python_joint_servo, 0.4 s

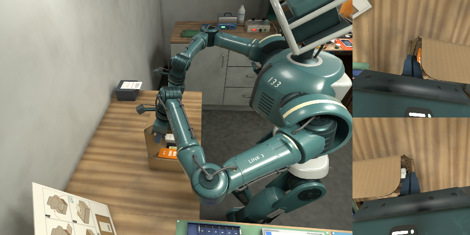R joints 94 37 -92 108 78 -85 71, 483 -121 185, 28 0 -96, 2 -100 1, 2. L joints 78 30 -72 102 68 -97 59, 500 96 183, 27 -3 -96, -14 -99 -1, 2. Torso joints 392. Base. Camera 357 690 798, 9 -76 -65, -100 -9 -4
right.servo_j([1.643, 0.642, -1.599, 1.889, 1.357, -1.479, 1.240])
right.gripper.move(0.002)
left.servo_j([1.355, 0.524, -1.249, 1.787, 1.179, -1.688, 1.033])
left.gripper.move(0.002)
torso.move(0.392)
base.move(0.000, 0.000, 0.000)

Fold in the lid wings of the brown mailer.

right.servo_j([1.610, 0.616, -1.678, 2.110, 1.032, -1.525, 1.709])
right.gripper.move(0.000)
left.servo_j([1.288, 0.550, -1.324, 2.033, 0.884, -1.686, 1.421])
left.gripper.move(0.000)
